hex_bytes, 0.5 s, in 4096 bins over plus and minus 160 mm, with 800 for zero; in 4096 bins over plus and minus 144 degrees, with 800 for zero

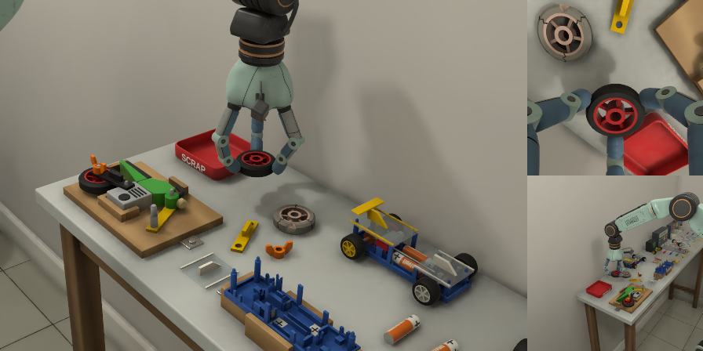R 14 481 900, 0 100 1, -87 0 50, 53, tips 0 -34 146, 30 17 146, -30 17 146. Base. Camera 1325, 2 49 87, 100 -5 0

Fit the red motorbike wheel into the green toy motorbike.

C769966797FD8047E9BC3800800800800800800800800800800800800
